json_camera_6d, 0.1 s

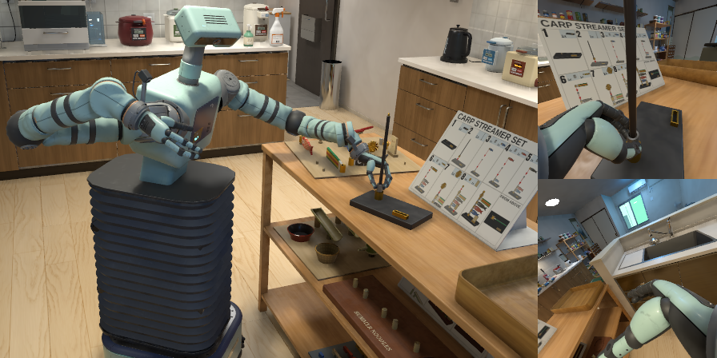R -163 -85 1188, 84 25 48, 28 57 -78, 81, tips 13 -10 103, 18 89 104, 3 90 105. L 341 20 1702, 0 95 -32, -100 -1 -5, 13, tips 13 -27 104, 20 -51 105, 6 -53 105. Base. Camera 732, 3 -92 -39
{"right": {"position": [-0.163, -0.085, 1.188], "rotation": [0.472, -0.783, -0.404, 0.276, 0.567, -0.776], "gripper": 0.081, "thumb": [0.013, -0.010, 0.103], "index": [0.018, 0.089, 0.104], "middle": [0.003, 0.090, 0.105]}, "left": {"position": [0.341, 0.020, 1.702], "rotation": [0.054, -0.322, -0.945, -0.999, -0.014, -0.053], "gripper": 0.013, "thumb": [0.013, -0.027, 0.104], "index": [0.020, -0.051, 0.105], "middle": [0.006, -0.053, 0.105]}, "base": [0.000, 0.000, 0.000]}

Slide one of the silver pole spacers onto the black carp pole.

{"right": {"position": [-0.164, -0.085, 1.188], "rotation": [0.473, -0.783, -0.404, 0.276, 0.567, -0.776], "gripper": 0.081, "thumb": [0.013, -0.010, 0.103], "index": [0.018, 0.089, 0.104], "middle": [0.003, 0.090, 0.105]}, "left": {"position": [0.341, 0.020, 1.703], "rotation": [0.055, -0.322, -0.945, -0.998, -0.014, -0.053], "gripper": 0.010, "thumb": [0.013, -0.027, 0.104], "index": [0.020, -0.050, 0.105], "middle": [0.006, -0.052, 0.105]}, "base": [0.000, 0.000, 0.000]}
